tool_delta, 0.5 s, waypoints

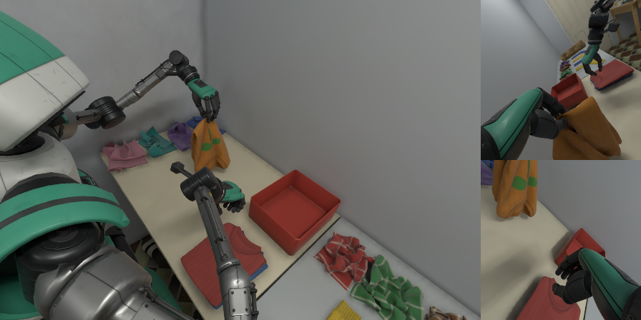R -9 560 447, 0 100 0, 63 0 78, 15, tips 15 32 124, 21 62 125, 4 62 125, -12 63 122, -28 64 109. L -89 421 744, 19 97 -15, -76 24 60, 0, tips 17 -43 123, 22 -58 126, 4 -57 126, -12 -51 121, -28 -53 109. Base. Camera 707, 5 63 77, 100 -8 0

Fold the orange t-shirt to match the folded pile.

R500500500500500500501t500500500i500500500m500500500r500500500l500500500 L494497501500499495501t501486494i499514495m500506498r500500500l500500500 B500500500
